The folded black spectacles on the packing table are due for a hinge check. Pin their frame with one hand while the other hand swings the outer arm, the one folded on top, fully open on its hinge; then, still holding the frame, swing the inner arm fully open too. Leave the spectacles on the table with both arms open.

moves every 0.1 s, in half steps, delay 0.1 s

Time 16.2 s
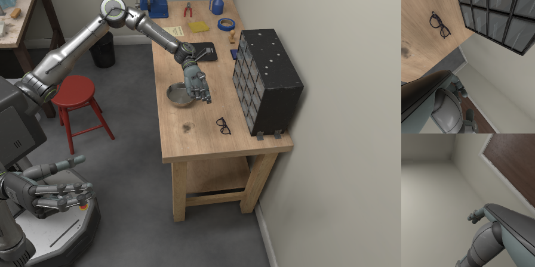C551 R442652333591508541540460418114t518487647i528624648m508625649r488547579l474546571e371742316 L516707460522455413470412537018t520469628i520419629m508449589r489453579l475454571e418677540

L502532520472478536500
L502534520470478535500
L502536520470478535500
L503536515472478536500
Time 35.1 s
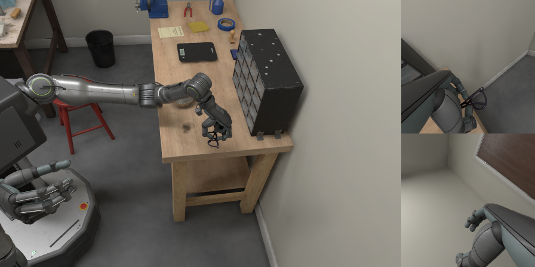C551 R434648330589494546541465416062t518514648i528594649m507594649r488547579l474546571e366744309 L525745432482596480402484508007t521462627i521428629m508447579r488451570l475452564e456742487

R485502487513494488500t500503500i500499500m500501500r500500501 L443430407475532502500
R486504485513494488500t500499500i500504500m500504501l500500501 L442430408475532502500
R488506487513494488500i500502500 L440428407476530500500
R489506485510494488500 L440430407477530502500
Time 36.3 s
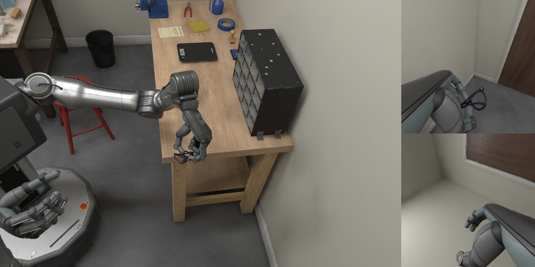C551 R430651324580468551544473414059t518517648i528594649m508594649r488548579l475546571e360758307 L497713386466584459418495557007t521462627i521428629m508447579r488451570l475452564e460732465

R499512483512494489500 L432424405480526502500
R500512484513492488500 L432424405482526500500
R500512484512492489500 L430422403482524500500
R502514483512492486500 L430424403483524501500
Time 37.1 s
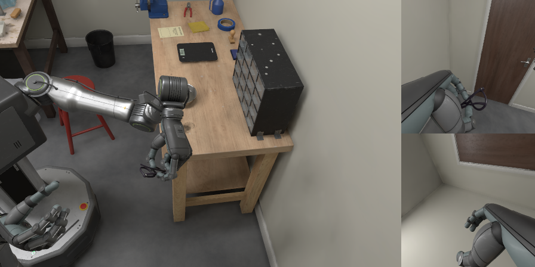C551 R431654319571452552547478415059t518517648i528594649m508594649r488548579l475546571e356768310 L476689355453575455437507577007t521462627i521428629m508447579r488451570l475452564e457721439

R510512479512494489500 L428422399487520500500
R513514479510494488500 L430420400487518500500
R514512480509494489500 L427420401487516500500
R513510482508496491500 L429420402487514500500
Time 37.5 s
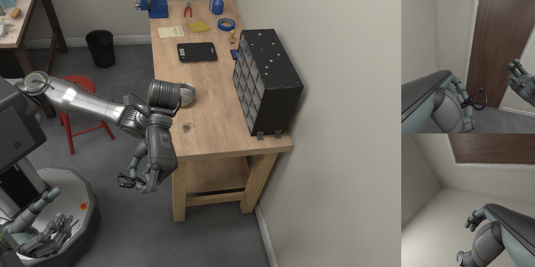C551 R433656315566445551549480415059t518517648i528594649m508594649r488548579l475546571e355771311 L465677339447572455446513583007t521462627i521428629m508447579r488451570l475452564e452711425

R514508483508496491500 L432422405490514499500
R513506485508496494500 L436428411492512501500
R515504486507496495500 L446438422493508499500
R512504489505498497500 L456450438494506500500
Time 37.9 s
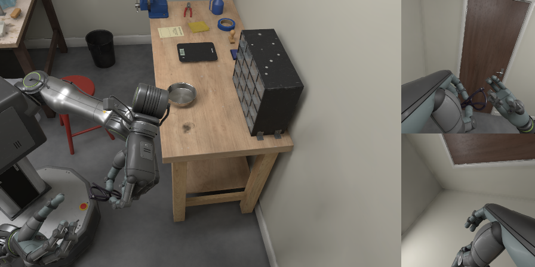C551 R436658312562439550550481416059t518517648i528594649m508594649r488548579l475546571e355773312 L455664324443570456454517587007t521462627i521428629m508447579r488451570l475452564e444700413

R508502494 L472468462
R504500498501500498500 L484482481
hold
hold
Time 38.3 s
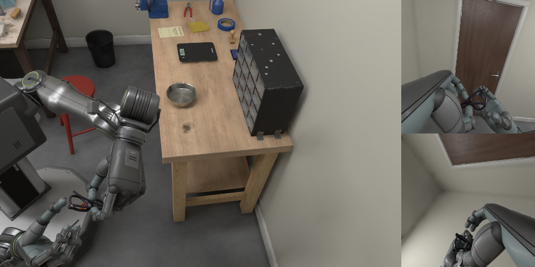C551 R437658311560437549551483416059t518517648i528594649m508594649r488548579l475546571e355773313 L449658316442569456456519588007t521462627i521428629m508447579r488451570l475452564e439693407

hold
L496498502498500499500
hold
hold
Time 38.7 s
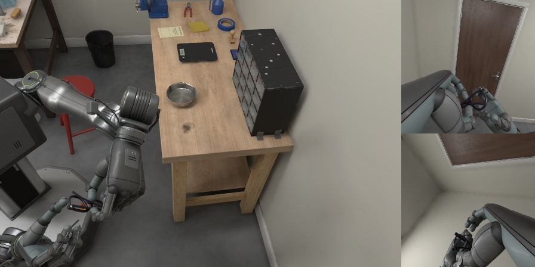C551 R438658311560437549551483416059t518517648i528594649m508594649r488548579l475546571e355773313 L449658315442569456456520588007t521462627i521428629m508447579r488451570l475452564e439693407

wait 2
R496496502 L497498503t500498500i501504499
R495496503
hold
R496496502 L497500503
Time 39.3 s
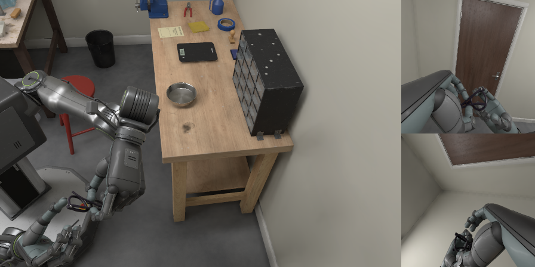C551 R437658311560437549551483416059t518517648i528594649m508594649r488548579l475546571e355773313 L449658315442569456456520588007t521463628i522429629m508447579r488451570l475452564e439693407

hold
hold
hold
hold
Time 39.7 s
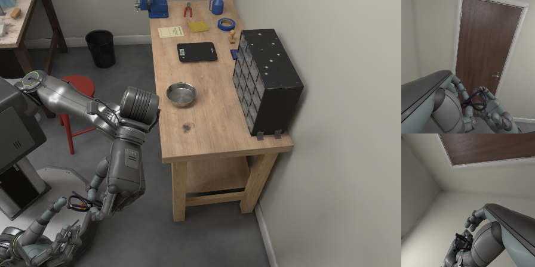C551 R437658311560437549551483416059t518517648i528594649m508594649r488548579l475546571e355773313 L449658316442569456456520588007t521463628i522429629m508447579r488451570l475452564e439693407

R508490512500500497500
R517480520
R523474525498502496500
R522474524
R517478520
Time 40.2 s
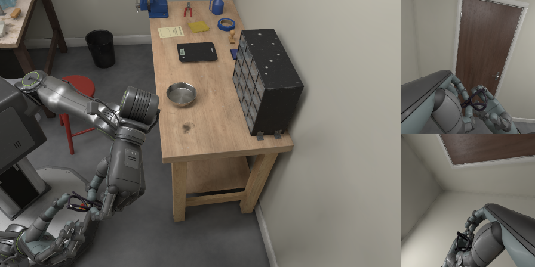C551 R439656313559436549550482416059t518517648i528594649m508594649r488548579l475546571e357771315 L449658316442569456456520588007t521463628i522429629m508447579r488451570l475452564e439693407

R512484513
R506488508
hold
hold
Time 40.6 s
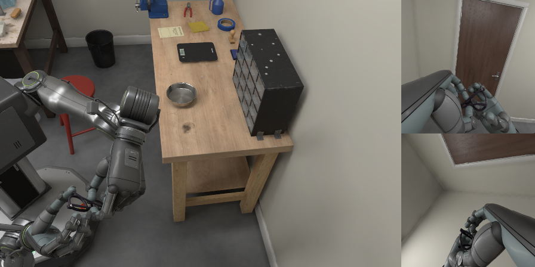C551 R442653315559436549550481415059t518517648i528594649m508594649r488548579l475546571e360768317 L449658316442569456456520588007t521463628i522429629m508447579r488451570l475452564e439693407

Rt500502500i500498500m500498500
Rt500505500i500495500m500495500
hold
Rt500504500i500495500m500495500
Rt500504500i500495500m500495500
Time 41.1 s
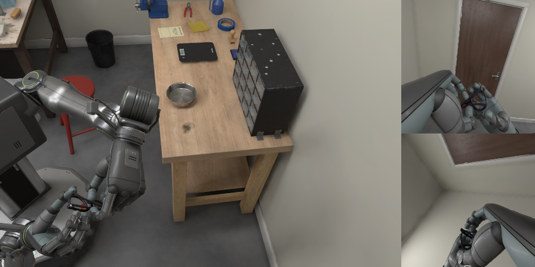C551 R442653315559436549550481415051t518521648i528590649m508590649r488548579l475546571e360768317 L449658316442569456456520588007t521463628i522429629m508447579r488451570l475452564e439693407

Ri500495500m500495500
Rt499503500i500495500m500495500
Rt499503500i500495500m500495500
Rt500499500i500495500m500500499
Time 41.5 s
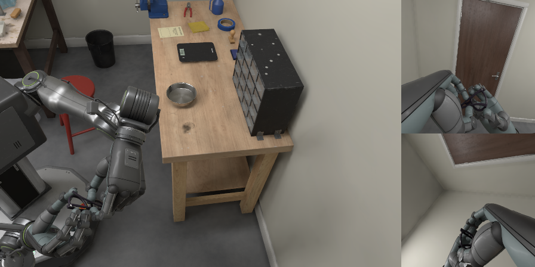C551 R442653315559436549550481415043t518524648i528584649m508585649r488548579l475546571e360768317 L449658316442569456456520588007t521463628i522429629m508447579r488451570l475452564e439693407

Rt500501500i500499500m500499500
Rt501506499i500499499m500498499r500500499l500500499
Rt501511498i500497499m500495499r500500496l501500497
Rt501512498i499496499
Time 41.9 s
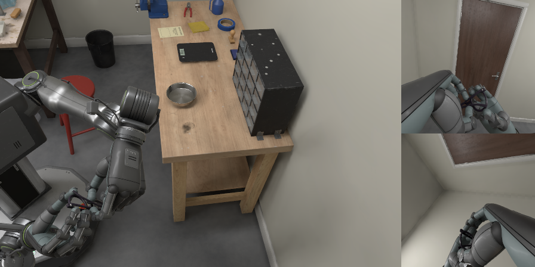C551 R442653315559436549550481415042t518524648i528583649m508584649r488548579l474546571e360768317 L449658316442569456456520588007t520463628i522429629m508447579r488451570l475452564e439693407

Rt501510498i499495499m500495498r500500496l501501497
Rt501510499m500494499r500500497l501501497
Rr500500497l501501497
Rr500501497l500501497
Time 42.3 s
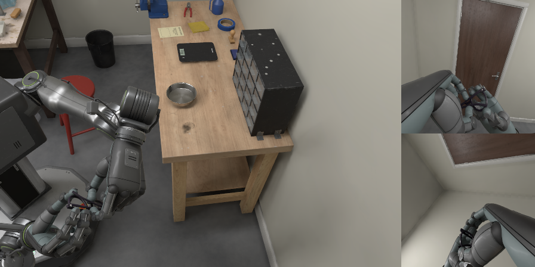C551 R442653315559436549550481415039t518526648i528582649m508584649r488548574l475547567e360768317 L449658316442569456456520588007t520463628i522429629m508447579r488451570l475452564e439693407

Rr500501497l500500497
hold
Rr500501497l500501497 Li500502499
Lt500499500i500501500
Lt500501500i500499500
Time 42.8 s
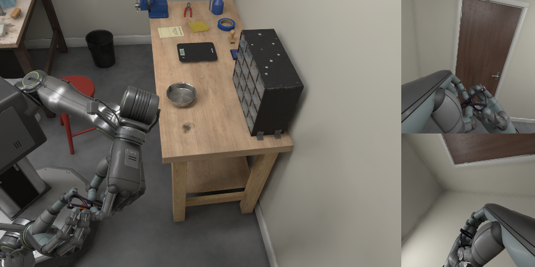C551 R442653315559436549550481415039t518526648i528582649m508583649r488548570l475548563e360768317 L449658316442569456456520588007t520463628i522429629m508447579r488451570l475452564e439693407

Rt500510498r499501498l500501499
Lt500501500i500499500
Lt500501500i500499500
Rr500502499 Lt500504500i500497500
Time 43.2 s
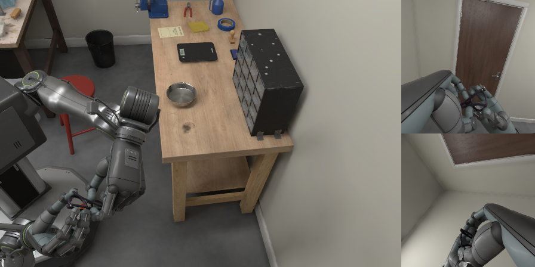C551 R442653315559436549550481415039t518526648i528582649m508583649r488550567l474550561e360768317 L449658316442569456456520588009t520464628i522428630m508447579r488451570l475452564e439693407

Lt500504500i500496500
Lt500502500i499495500m500500503r500500502l500501502
Lt500499500m500501506l500501504
L497496503m500500507l500501505
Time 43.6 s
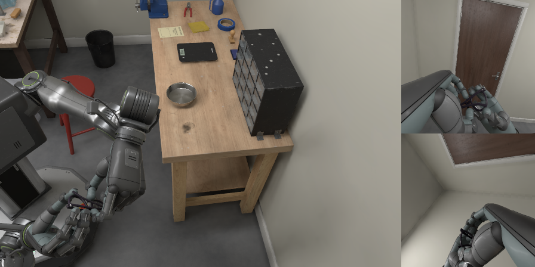C551 R442653315559436549550481415039t518526648i528582649m508584649r488551566l474550561e360768317 L449658316442569456456520588014t520468628i522424630m508447579r488451570l474452564e439693407

L495486509498504490500m500500506r500500502l501501505
L495476515497506479500r500500502
L493468520496510468500m500500502r500500502
L495466522495512459500r500500502l500500501
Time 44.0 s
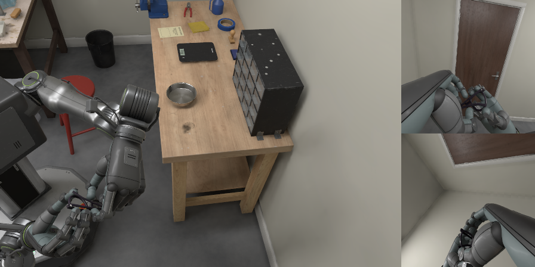C551 R443653315559436549550481415039t518526648i528582649m508584649r488551566l474550561e360768317 L449657316444570456458522588014t520466628i521422630m508448587r488451574l475453570e439692407

L492466522497514455500m500500501r500500502
L493468520496514452500r500500502
L492468519496514452500r500500502
L490468521495514454500
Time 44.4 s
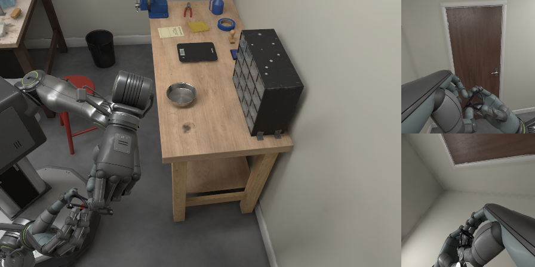C551 R442653315559436549550481415039t518526648i528582649m508584649r488551566l474550561e360768317 L449653320459581458471532590014t520466628i521422630m508448588r488451576l474453571e438686408

L492468522495514456500r500501502
L492468522497514461500
L493474518498510472500
hold
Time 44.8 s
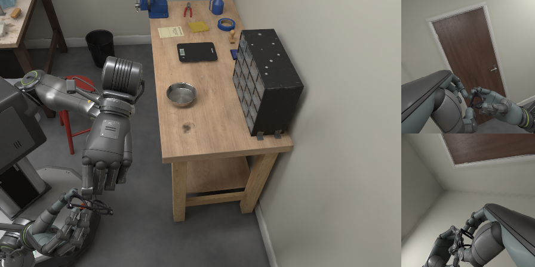C551 R442653315559436549550481415039t518526648i528582649m508584649r488551566l474550561e360768317 L449648323476588458487540591014t520466628i521422630m508448588r488452578l474453571e436681409

L496494505
hold
hold
Rm499494497
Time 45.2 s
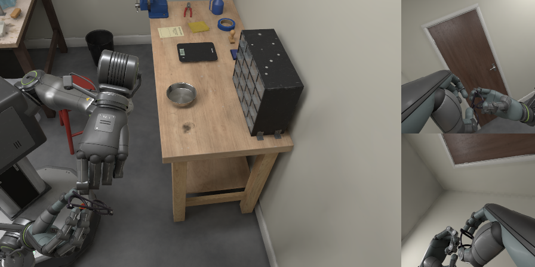C551 R442653315559436549550481415039t518526648i528582649m508584649r488551566l474550561e360768317 L449647324482589458492541591014t520466628i521422630m508448588r488452578l474453571e436680409

hold
Lt501503505i499495507
Lt501515515i497481517
Lt499532519i497465518
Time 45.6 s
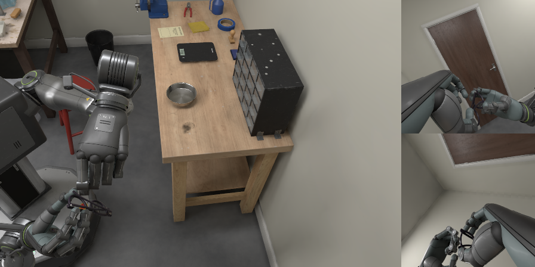C551 R442653315559436549550481415039t518525648i528582649m507583648r488551566l474550561e360768317 L449646324481589458492541591017t521468631i520419634m508448588r488452578l474453571e436680409

Lt501540513i499465510
Lt499531504i501474501
Lt498516499i501488499
Lt497506499
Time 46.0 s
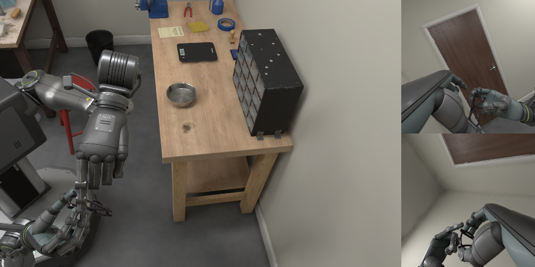C551 R442653315559436549550481415039t518525648i528582649m507583648r488551566l474550561e360768317 L449647324481589458492541591079t521509648i518378648m508448588r488452578l474453571e436680409

hold
Lt499494501i500501500
L496498502t500490501i500503501
Lt500488501i500506501
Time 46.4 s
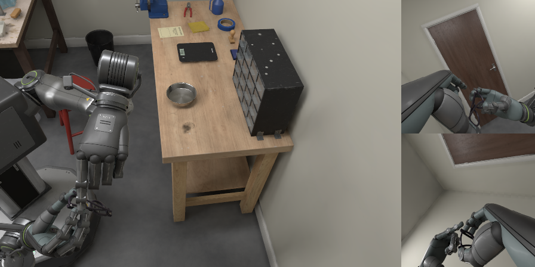C551 R442653315559436549550481415039t518525648i528582649m507583648r488551566l474550561e360768317 L449647324481589458492541591078t518509648i518380649m508448588r488452578l474453571e436680409

L494500500t500489500i500507500
Lt500489500i500509500
Lt500489499i500509499
L496500499t500489500i500510500
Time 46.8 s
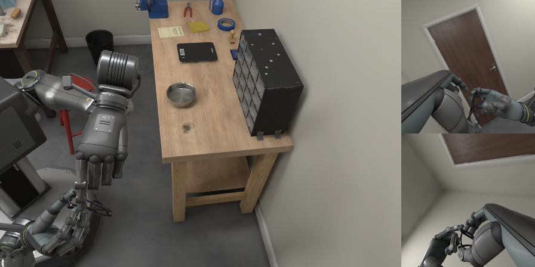C551 R442653315559436549550481415039t518525648i528582649m507583648r488551566l474550561e360768317 L449647324481589458492541591058t518495648i518390650m508448588r488452578l474453571e436680409

Lt500489500i500510500
L494500500498500499500t499489500i499511500
L494500500t500490500i500511500
Lt500491500i500511500
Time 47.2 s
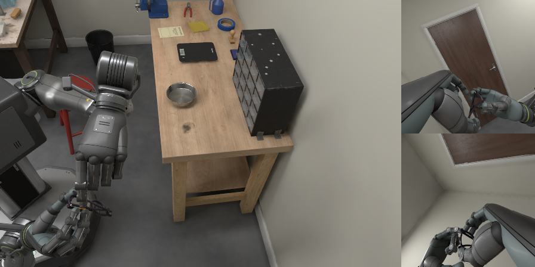C551 R442653315559436549550481415039t518525648i528582649m507583648r488551566l474550561e360768317 L449647323482589458492541591038t518481648i518403649m508448588r488452578l474453571e436680409

L496500499t500491500i500510500
Lt500491500i500511500
Rt500511498m501495499 L494502500t500491500i500511500
Lt500491500i500511500
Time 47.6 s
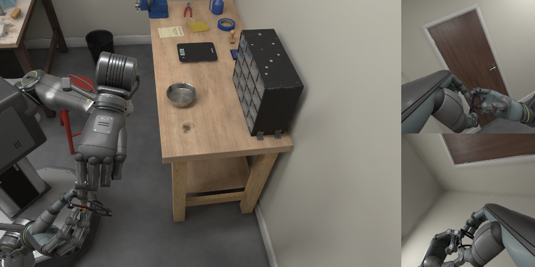C551 R442653315559436549550481415039t518525648i528582649m507583648r488551566l474550561e360768317 L449647323482589458492541591021t518471648i518416650m508448588r488452578l474453571e436681408

Lt500490500i500508500
L497500500t500497500i500506500
L496500499t500497500i500505500
Lt500498499i500505499
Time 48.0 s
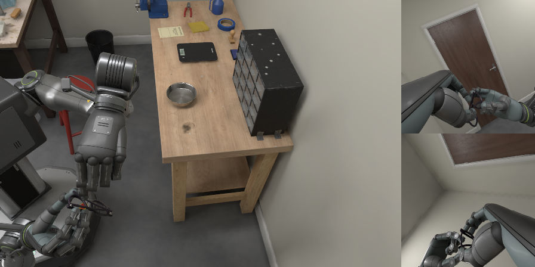C551 R442653315559436549550481415039t517526648i528582649m508584649r488551566l474550561e360768317 L448648323482589458492541591007t518462648i518426650m508448588r488452578l474453571e436681408

L494500500500500497500t501490498i502511497m500500498r500500498l501500498
Lt500498500i500501500m499500500r500500501l501500500
L496500502r500500501
L494500500l500500501
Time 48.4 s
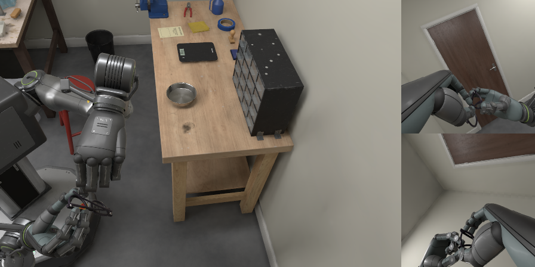C551 R442653315559436549550481415039t517526648i528582649m508584649r488551566l474550561e360768317 L448648323483589458492542591000t518457647i519433649m507448587r488452578l475453570e436682408

Lm500500501
L496502499t500501500i500499500
hold
hold
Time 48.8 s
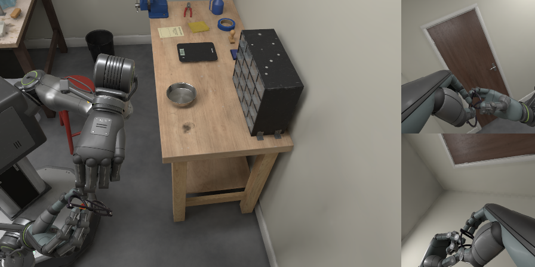C551 R442653315559436549550481415039t517526648i528582649m508584649r488551566l474550561e360768317 L448648323483589458492542591003t518459648i519430649m507448589r488452579l475453571e436682408

L496500502
L494500500
hold
hold
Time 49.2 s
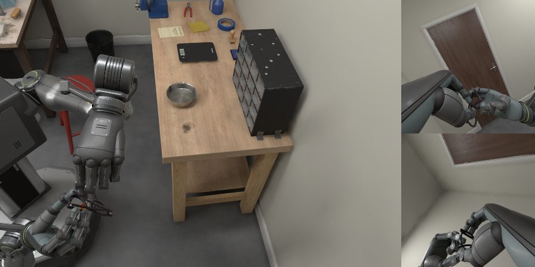C551 R442653315559436549550481415039t517526648i528582649m508584649r488551566l474550561e360768317 L448649323483589458492542591003t518460648i519430649m507448589r488452579l475453571e436682408

L494500500
hold
hold
L496500499498502499500
L493504496
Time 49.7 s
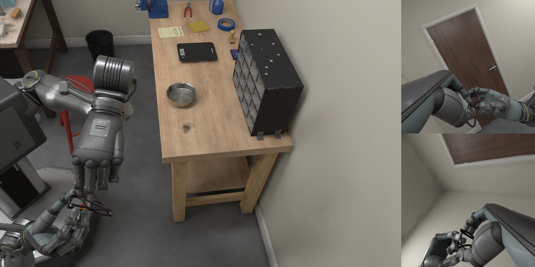C551 R442653315559436549550481415039t517526648i528582649m508584649r488551566l474550561e360768317 L447649322483589458492542591003t518460648i519430649m507448589r488452579l475453571e436683408

L490508494
L488510492500500500500
L487508494
L490506497
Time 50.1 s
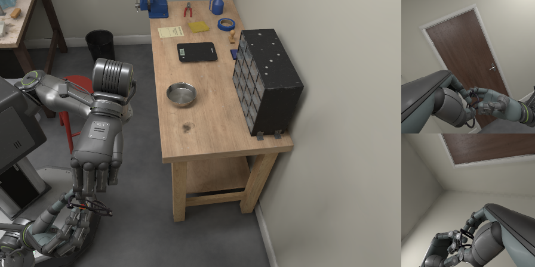C551 R442653315559436549550481415039t517526648i528582649m508584649r488551566l474550561e360768317 L446650321483589457493542590003t518460648i519430649m507448589r488452579l475453571e436684407

L491504498
hold
hold
Rt502511498 Li499498500
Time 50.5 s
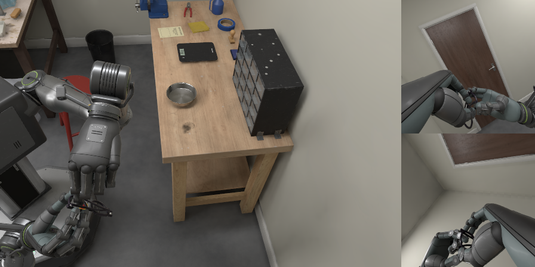C551 R442653315559436549550481415039t517526648i528582649m508584649r488551566l474550561e360768317 L445651321483589457493542590003t518460648i519430649m507448589r488452579l475453571e436686406

hold
hold
Lt500497500i500502500
Lt500495500i500503500
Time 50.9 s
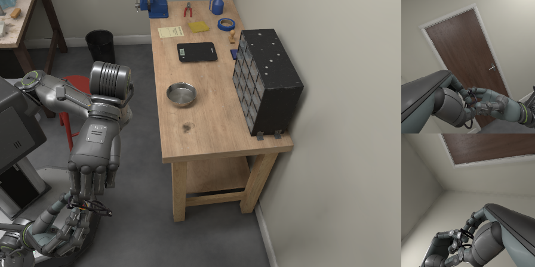C551 R442653315560436549550481415039t518526648i528582649m508584649r488551566l474550561e360768317 L445651321483589457493542590003t518460648i519430649m507448589r488452579l475453571e436686406

hold
Lt500496500i500504500
Lt500501500
Li500504501
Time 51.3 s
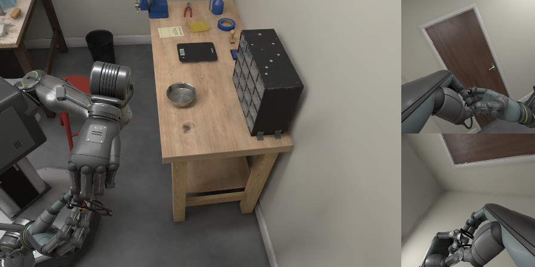C551 R442653315559436549550481415039t518526648i528582649m508584649r488551566l474550561e360768317 L445651321483589458493542591000t518456648i519433649m507448589r488452579l475453571e436686406

Lt500496499i500502499m500500499r500500499
Lt501494498i501503498m500500497r500500497l500500498
L500496503497500503500t501492499i501504498m500500496r500500496l500500497
L506494508492502509500m500500496
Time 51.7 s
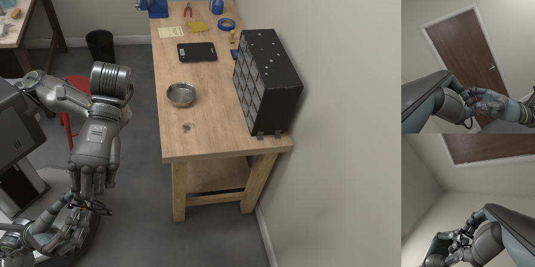C551 R442653315559436549550481415039t519526648i528582649m508584649r488551566l474550561e360768317 L445651321483589458493542591000t518456648i519435649m507448588r488452578l475453570e436686406

L512492513487504518500t500494499m500500496r500500497l501499497
L517490517482504524500r500499497
L521490518481506528500m500500498l500499498
R497498503 L523492520478506531500
